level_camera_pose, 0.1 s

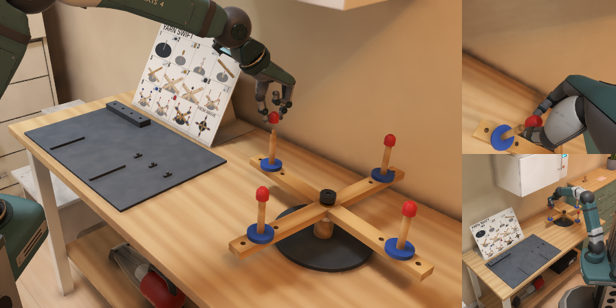R 100 432 938, -1 100 0, 92 1 40, 10, tips 16 29 124, 15 63 126, 6 45 65. Base. Camera 655, 1 49 87, 100 -1 0
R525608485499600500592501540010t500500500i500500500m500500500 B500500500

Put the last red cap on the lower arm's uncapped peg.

R525608484500600500591500540000t501506499i500495499m500499501
